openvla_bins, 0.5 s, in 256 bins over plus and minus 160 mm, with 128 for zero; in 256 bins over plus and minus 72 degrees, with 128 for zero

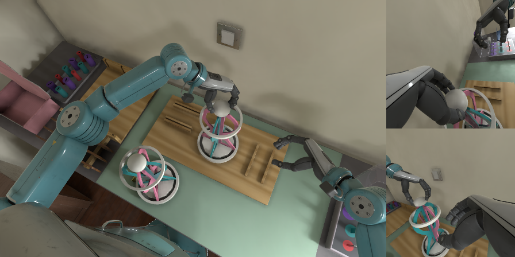R 234 69 599, -69 9 72, 28 -88 38, 34, tips 15 22 125, 21 71 125, 4 71 125. L 91 -69 682, 16 60 78, -95 31 -5, 47, tips 15 -15 124, 21 -76 125, 4 -76 126. Base. Camera 936, -7 -42 -91

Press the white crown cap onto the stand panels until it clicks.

128 128 128 128 128 128 90 128 128 128 128 128 128 128 128 128 129 131 138 125 130 127 85 128 128 128 128 128 128 128 128 128 128 128 128
